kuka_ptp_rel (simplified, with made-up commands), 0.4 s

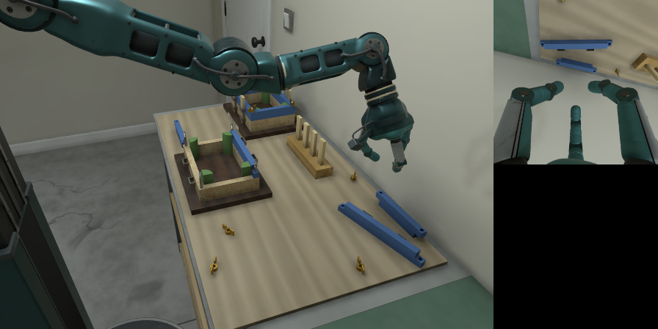R joints 9 60 40 -31 -83 -80, 724 -135 262, 38 9 -92, 18 97 17, 46, tips 0 -31 153, 27 16 153, -27 16 153. Torso joints 836. Base. Camera 219 -692 709, 24 79 -56, 95 -30 -2

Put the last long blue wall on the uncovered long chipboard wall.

PTP_REL {A1 0.21, A2 0.12, A3 -0.37, A4 0.06, A5 0.30, A6 -0.06}
GRIP(46.3)
SET_base({forward 0.0, left 0.0, turn_left 1.56})
